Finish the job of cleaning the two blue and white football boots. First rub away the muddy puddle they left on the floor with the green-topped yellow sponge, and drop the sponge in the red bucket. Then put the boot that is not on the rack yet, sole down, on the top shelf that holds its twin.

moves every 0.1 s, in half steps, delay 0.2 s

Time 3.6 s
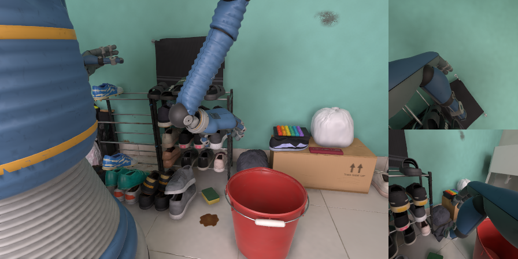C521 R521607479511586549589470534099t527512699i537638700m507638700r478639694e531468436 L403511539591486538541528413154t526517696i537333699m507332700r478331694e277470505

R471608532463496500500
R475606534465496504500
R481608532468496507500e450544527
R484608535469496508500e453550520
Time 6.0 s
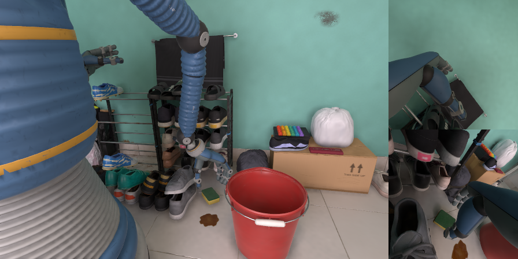C521 R511670493495600494588507547100t527512699i537638700m507638700r478639694e499497450 L403511539591486538540528413154t526517696i537333699m507332700r478331694e277470505

R497548492499498498500
R495558494
R498560494
R499554496
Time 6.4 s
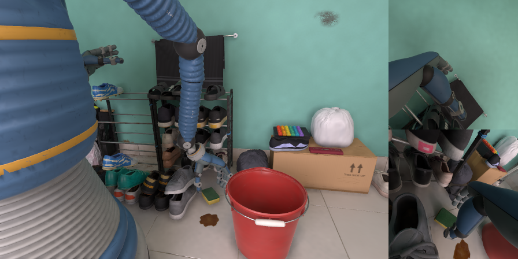C521 R511678493495600493588507548100t527512699i537638700m507638700r478639694e495506447 L403511539591486538540528413154t526517696i537333699m507332700r478331694e277470505

R497540500
R499528498
R497514500
hold
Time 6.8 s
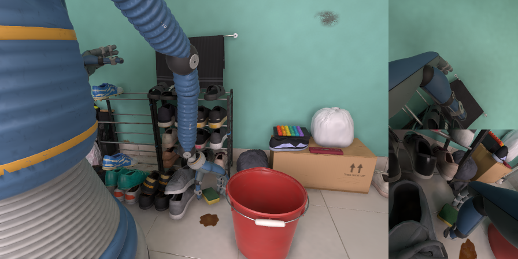C521 R510688492495600493588508547100t527512699i537638700m507638700r478639694e489516443 L403511539591486538540528413154t526517696i537333699m507332700r478331694e277470505

hold
hold
R502496499
Rt500502500i500496500m500496500r500496500
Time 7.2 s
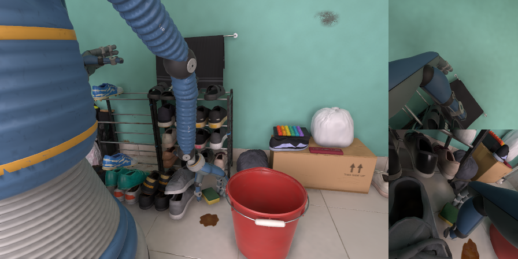C521 R510689492496600494588506548100t527512699i537638700m507638700r478639694e488517442 L403511539591486538540528413154t526517696i537333699m507332700r478331694e277470505

Rt500510500i500489500m500488500r500488500
Ri500489500m500488500r500488500
Rt500510500i500488500m500488500r500488500
Rt500509500i500488500m500488500r500488500
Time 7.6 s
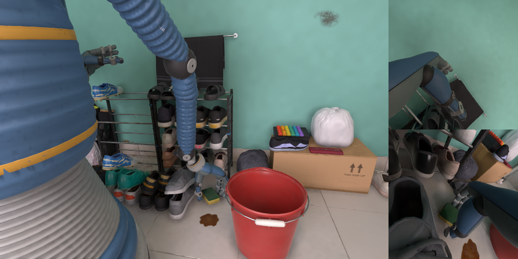C521 R510689492496600494588506548083t527520699i537628700m507628700r478629694e488517442 L403511539591486538540528413154t526517696i537333699m507332700r478331694e277470505

Rt500509500i500488500m500488500r500488500
Rt500509500i500488500m500488500r500488500
Rt500498500i500499500m500495500r500495500
Rt500503499i500498499m500500499r500496500
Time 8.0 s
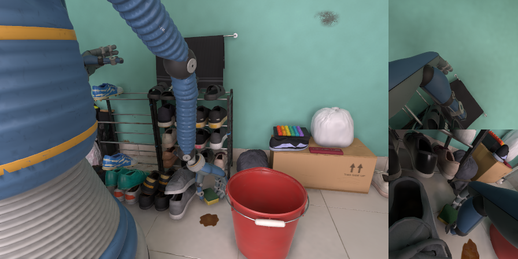C521 R510689492496600494588506548062t527528699i537616700m507614700r478614694e488517442 L403511539591486538540528413154t526517696i537333699m507332700r478331694e277470505

Rt500510498i500495499m500500499
Rt501518497i500491498m500498499
Rt501517497i500490498m500496499r500497499
Rt501517498i500488498m500494499
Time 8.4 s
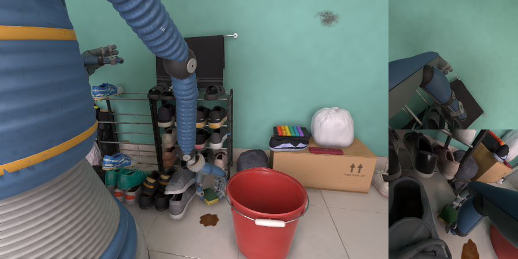C521 R510689492496600494588506548059t527530698i537615700m507614699r478611694e488517442 L403511539591486538540528413154t526517696i537333699m507332700r478331694e277470505

Rt501516498i500488498m500494499r500497499
Ri500488498m500494499
Rt501515498i500488498m500494499
hold
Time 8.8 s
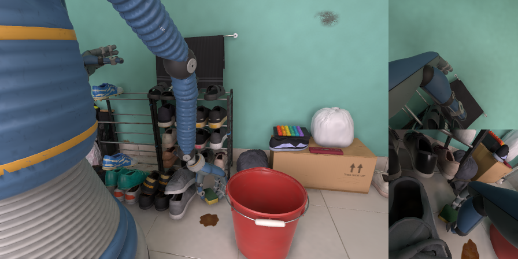C521 R510689492496600494588506548051t527535698i537612699m507610699r478608693e488517442 L403511539591486538540528413154t526517696i537333699m507332700r478331694e277470505

Rt502515497i499489498m500495499
R500494497t502515497i499489498m500495499
R502482493
R506468485500498500500t501512498i500489498m500496499
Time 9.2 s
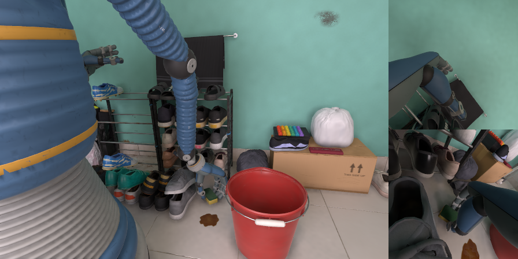C521 R510689492496600494588506548044t527538697i537609699m507607699r478608693e488517442 L403511539591486538540528413154t526517696i537333699m507332700r478331694e277470505

R514458475500492500500t501510499i500491499
R520458463498486501500t501508499i500493499m500498500
R526466448498478501500t501506499i500494499r500500501e561460494
R530474440498470501500t501503500i500496499m500500501r500501501e564470482
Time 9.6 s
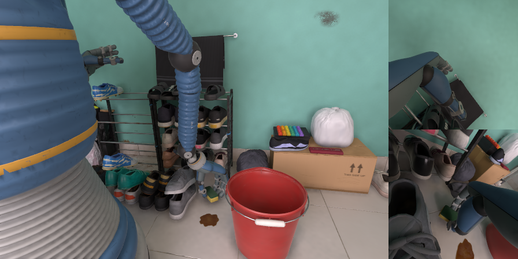C521 R513682488497600494585505552041t526540697i537607700m507605699r478608693e495509445 L403511539591486538540528413154t526517696i537333699m507332700r478331694e277470505

R534486429497466502500t501500500i500497499e564482469
R536494425497468502500t501499500i500498499m500501500r500499500
R532500433498474504500t501499500i500499500r500499500
R523500448500482503500t501499500
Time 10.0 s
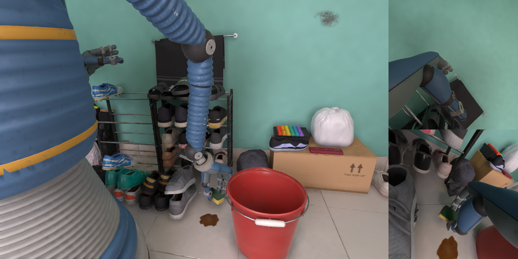C521 R519679477499600493573505568043t526538698i537606699m507606699r478608694e507504440 L403511539591486538540528413154t526517696i537333699m507332700r478331694e277470505

R514500472501490502500t501501500i500498500m500499500
R505498486t501502500
hold
hold
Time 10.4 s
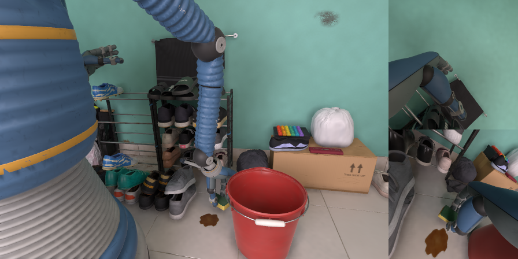C521 R522680470499600493566506575044t527536698i537607700m507605699r478608694e512504436 L403511539591486538540528413154t526517696i537333699m507332700r478331694e277470505

Rt500502500
R499498498
R493506488i500498500
R486516475t500502500
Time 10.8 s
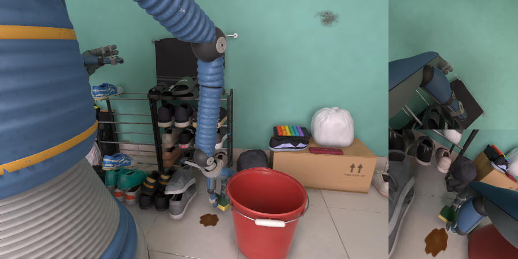C521 R522680470499600493567506574045t527535698i537607700m507605699r478608694e512504436 L403511539591486538540528413154t526517696i537333699m507332700r478331694e277470505

R480528460
R478536457500500500500
R480536463i500498499
R486528478
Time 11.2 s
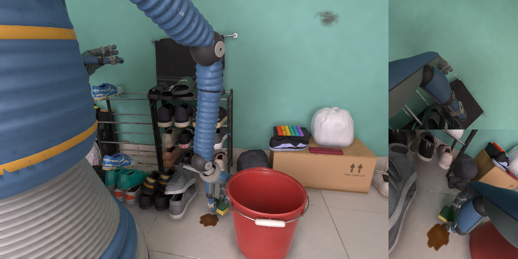C521 R519685464498600493567507574046t527535698i537607700m507606699r478608694e510509434 L403511539591486538540528413154t526517696i537333699m507332700r478331694e277470505

R487514482
R479504476i500499500
R463500460
R450500447
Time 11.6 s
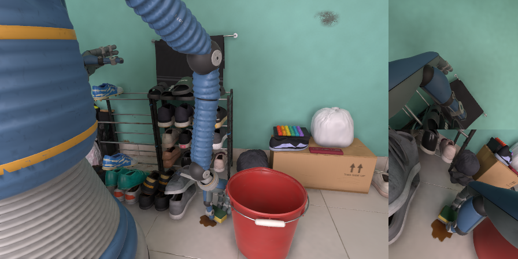C521 R516689460498600493567506574046t527535698i537607700m507606699r478608694e508513432 L403511539591486538540528413154t526517696i537333699m507332700r478331694e277470505

R443500438
R445500436
R455502446
R467502462
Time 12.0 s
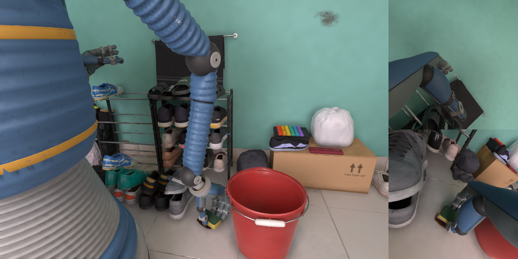C521 R506689449499600494567505574046t527535698i537608700m507606699r478608694e506515431 L403511539591486538540528413154t526517696i537333699m507332700r478331694e277470505

R489502488
R511500512
R535500536
R553498558
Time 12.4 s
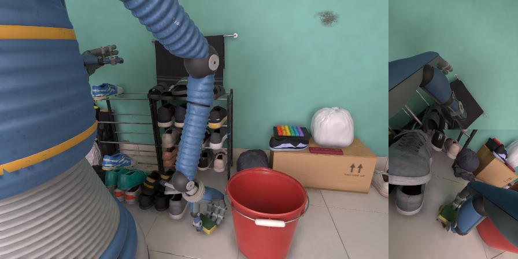C521 R503690446499600493567506574047t526534698i537608700m507606699r478607694e505517430 L403511539591486538540528413154t526517696i537333699m507332700r478331694e277470505

R557496570e505490506
R552496573e500494507
R538496564e493500508
R519496548e488504507
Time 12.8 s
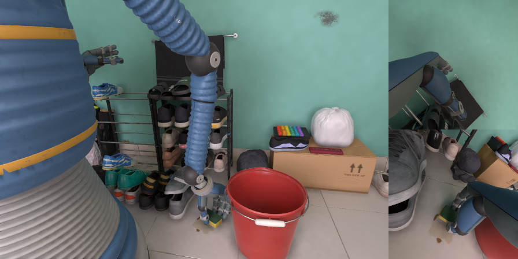C521 R513690458497600492567507574047t526534698i537607700m507606699r478607694e507514432 L403511539591486538540528413154t526517696i537333699m507332700r478331694e277470505

R499496526502500496500
R484496502
R467498480
R455498464
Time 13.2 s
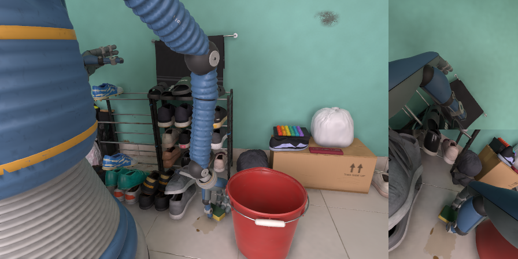C521 R514690464498600492567507574047t526534698i537608700m507606699r478607694e505514433 L403511539591486538540528413154t526517696i537333699m507332700r478331694e277470505

R446498451
R443498440
R441500434
R440500433
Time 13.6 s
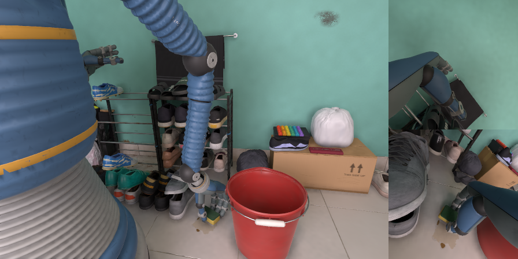C521 R505689456499600493567506574047t526534698i537608700m507606699r478607694e504515433 L403511539591486538540528413154t526517696i537333699m507332700r478331694e277470505

R445500436
R452500446
R466500461
R478500474
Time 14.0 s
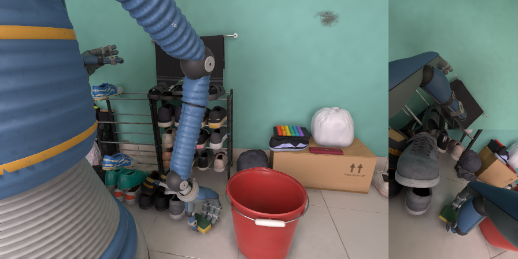C521 R495690445500600494567505574047t526534698i537608700m507606699r478607694e502518432 L403511539591486538540528413154t526517696i537333699m507332700r478331694e277470505

R494500492
R508500507
R522498526
R538498541e514488502
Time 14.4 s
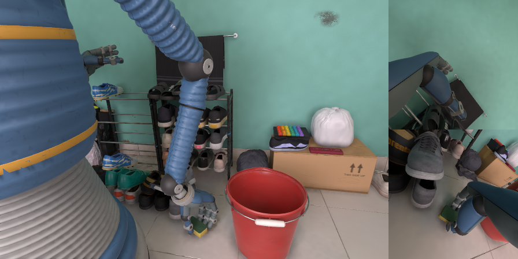C521 R493690442499600493567506574047t526534698i537607700m507606699r478607694e501519432 L403511539591486538540528413154t526517696i537333699m507332700r478331694e277470505

R551498554
R558498561
R563498568
R562496569
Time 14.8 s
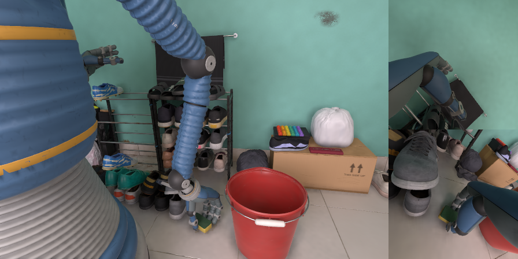C521 R501690451498600492567507574047t526533698i537605699m507605699r478607694e504516432 L403511539591486538540528413154t526517696i537333699m507332700r478331694e277470505

R557496562
R548496554
R536498538
R525496526
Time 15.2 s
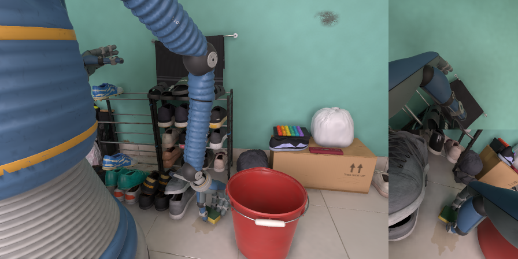C521 R511690462498600492566508574046t526533698i537605699m507605699r478607694e505514434 L403511539591486538540528413154t526517696i537333699m507332700r478331694e277470505

R516488518
R517474520
R519454518
R523438518
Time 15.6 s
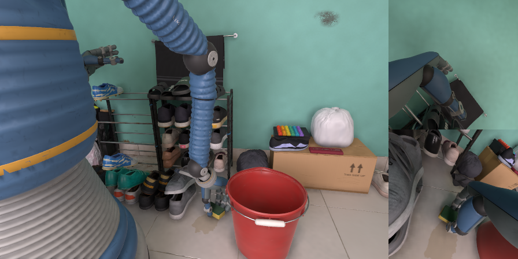C521 R516688467498600493567507574046t526534698i537607700m507606699r478607694e505513435 L403511539591486538540528413154t526517696i537333699m507332700r478331694e277470505

R528428517
R528428511
R524438509e536444508
R518454507
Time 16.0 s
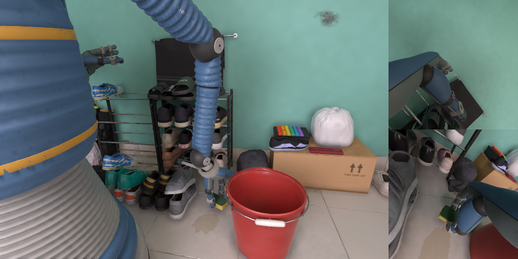C521 R520676470499600493567505574047t526534698i537607700m507606699r478607694e512501438 L403511539591486538540528413154t526517696i537333699m507332700r478331694e277470505

R508474504
hold
hold
R499496498
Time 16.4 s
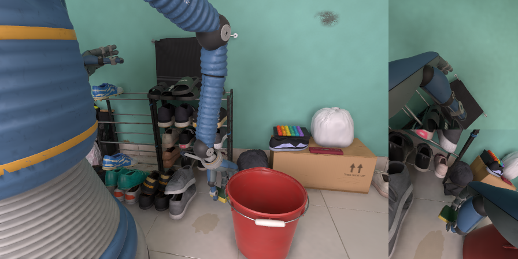C521 R523671471499600493567506574047t526534698i537607700m507606699r478607694e516495439 L403511539591486538540528413154t526517696i537333699m507332700r478331694e277470505

hold
hold
hold
hold
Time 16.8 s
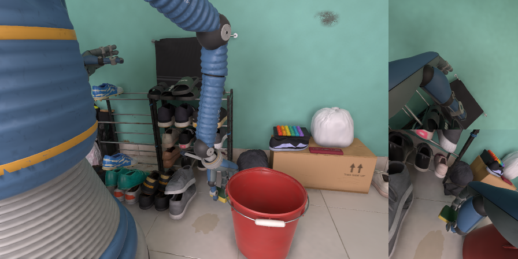C521 R523671471499600493567506574047t526534698i537607700m507606699r478607694e516495439 L403511539591486538540528413154t526517696i537333699m507332700r478331694e277470505

hold
hold
R499478498502500499500
R498456497504500495500
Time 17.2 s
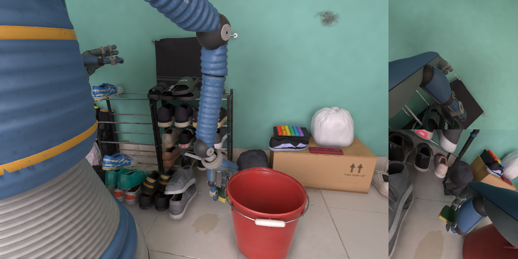C521 R523671471499600493567506574047t526534698i537607700m507606699r478607694e516495439 L403511539591486538540528413154t526517696i537333699m507332700r478331694e277470505

R499424496506500491500
R500404493507500490500
R501386492506500488500
R501380492506500488500e530418507
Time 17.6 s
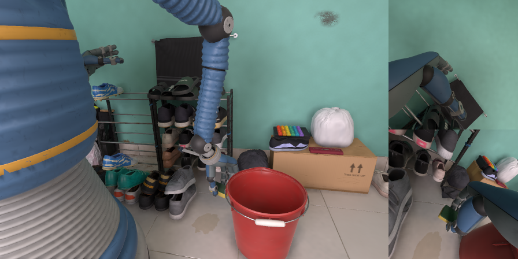C521 R523659471504600497567499574047t526534698i537607700m507606699r478607694e519487441 L403511539591486538540528413154t526517696i537333699m507332700r478331694e277470505

R500378493508500487500e528420504
R503378490508500487500
R506380485508500487500
R513382478508500487500
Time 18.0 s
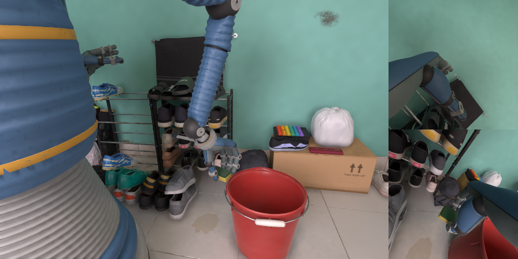C521 R523636470513599504566488574047t526534698i537607700m507606699r478607694e525471441 L403511539591486538540528413154t526517696i537333699m507332700r478331694e277470505

R526390461509500486500
R538400447508500484500
R552422429508500484500
R562444416509500486500e541488454
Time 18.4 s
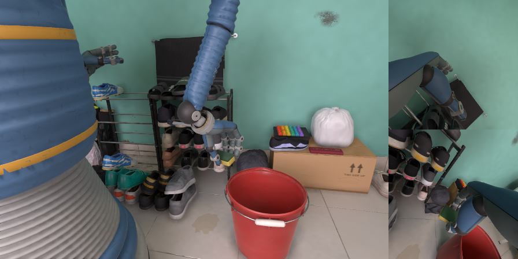C521 R528615464523597510564478573047t526534698i537607700m507606699r478607694e530458439 L403511539591486538540528413154t526517696i537333699m507332700r478331694e277470505

R571466404509500486500e542508449
R576482401508502487500e541520444
R577490400506502488500e535526446
R576496401506502488500
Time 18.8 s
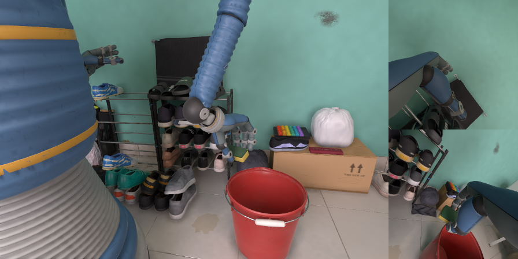C521 R540606448531594516561468572047t526534698i537607700m507606699r478607694e538457430 L403511539591486538540528413154t526517696i537333699m507332700r478331694e277470505

R574508402506500488500
R570524413507502490500
R559548428504502492500
R544566449502502493500
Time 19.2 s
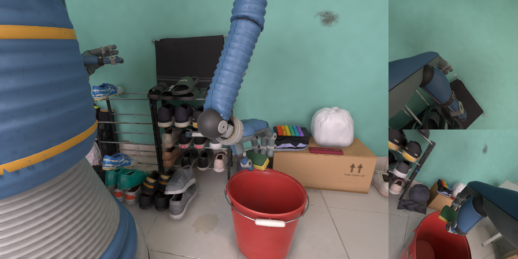C521 R555608430537591520559461571047t526534698i537607700m507606699r478607694e543465420 L403511539592486538540528413154t526517696i537333699m507332700r478331694e277470505

R526580471
R514584485500502497500
R505572496
R500554500
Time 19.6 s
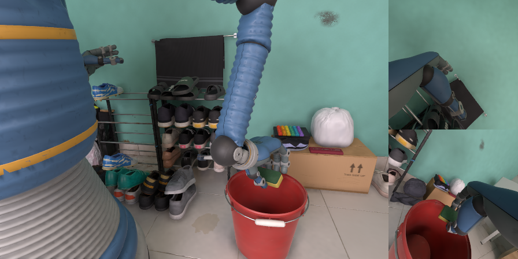C521 R561623424540589522558457569047t526534698i537607700m507606699r478607694e542481415 L403511539591487538540528413154t526517696i537333699m507332700r478331694e277470505

R498526501
R498508501497500500500
hold
hold
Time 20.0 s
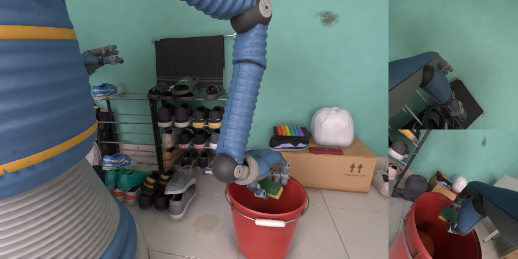C521 R562630424540589522558457569047t526534698i537607700m507606699r478607694e539488415 L403511539591486538540528413154t526517696i537333699m507332700r478331694e277470505

R499496498t500502500
Rt500501500i500499500m500499500
Rt500499500i500501500m500501500r500501500
Rt500498500i500503500m500503500r500503500
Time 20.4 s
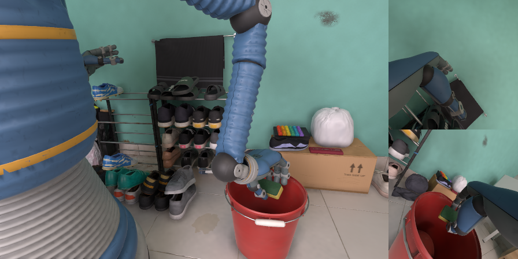C521 R562630424540589521558458570047t526534699i537608700m507606700r478607694e539487415 L403511539591486538540528413154t526517696i537333699m507332700r478331694e277470505

Rt500497500i500504500m500504500r500504500
Rt500496500i500505500m500505500r500505500
Rt500490500i500513500m500514500r500514500
Rt500487500i500517500m500517500r500515500
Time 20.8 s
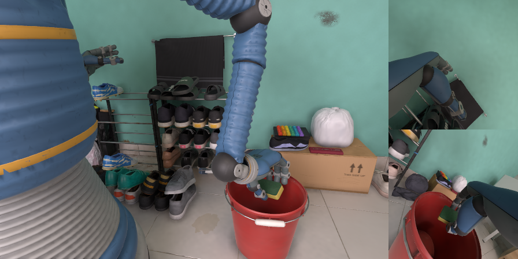C521 R562630424540589521558458570055t526531699i537612700m507610700r478612694e539487415 L403511539591486538540528413154t526517696i537333699m507332700r478331694e277470505

Rt500491500m500515500r500514500
Rt500498500m500507500
hold
hold
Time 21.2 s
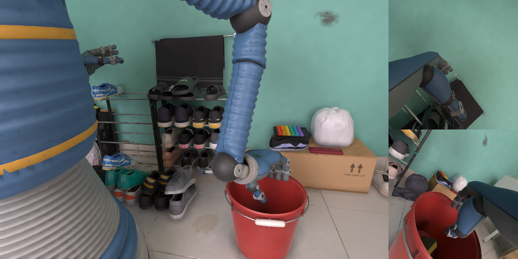C521 R562630424540589521558458570083t526520699i537628700m507628700r478628694e539487415 L403511539591486538540528413154t526517696i537333699m507332700r478331694e277470505

hold
hold
R496480498 L500500490505502504500t500496501i500504501m500504500r500504500
R489462496 L501506482509506508500t500489502i500512501m500512500r500512500
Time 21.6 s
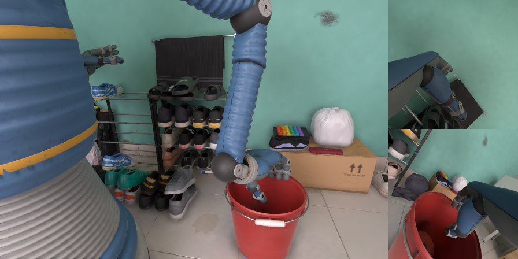C521 R562630424540589521558458570081t526521699i537628700m507628700r478629694e539487415 L403511539591486538540528413154t526517696i537333699m507332700r478331694e277470505

R484434492 L504514465515512516500i500512501m500512500r500512500
R477414490 L505520454520516523500t500486500i500511500m500512500r500512500
R474396485e528422497 L506522445525518526500t500490500i500511500m500512500r500512500
R470390483 L508524444526518528500t500490500i500511500m500512500r500512500
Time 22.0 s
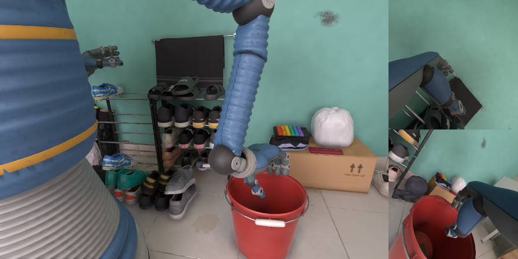C521 R559620422540589520558458570081t526521699i537628700m507628700r478629694e542479416 L404514533595492531532539414133t527505698i537347700m507345699r478345694e277468505

R466390481 L508528444527520530500t500499500i500501500m500501500r500506500
R462390479 L506528445527520530500t500490500i500504500m500502500r500504500
R456394478 L506532448526520528500t500497500m500503500
R452396476 L504536449526520528500t500497500i500504500r500502500
